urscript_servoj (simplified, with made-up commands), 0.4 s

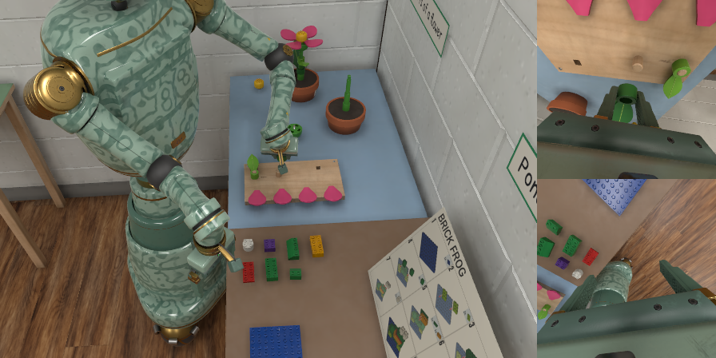R joints 40 -20 27 93 73 161 78, 477 -268 925, -5 0 -100, 0 -100 0, 110. L joints 47 35 -77 100 105 -143 57, 339 246 821, -20 45 -87, -90 -44 -2, 32. Torso joints 384. Base. Camera 949 -703 1896, -40 56 -72, 84 55 -3
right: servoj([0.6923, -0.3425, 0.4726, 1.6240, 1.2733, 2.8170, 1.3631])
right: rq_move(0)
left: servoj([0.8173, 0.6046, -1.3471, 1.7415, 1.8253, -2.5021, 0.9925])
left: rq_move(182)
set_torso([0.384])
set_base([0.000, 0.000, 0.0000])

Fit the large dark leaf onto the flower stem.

right: servoj([0.6906, -0.3406, 0.4701, 1.6232, 1.2764, 2.8172, 1.3655])
left: servoj([0.9217, 0.8660, -1.3096, 1.8606, 1.9597, -2.4890, 0.8848])
left: rq_move(255)
set_base([0.000, 0.000, -0.0003])
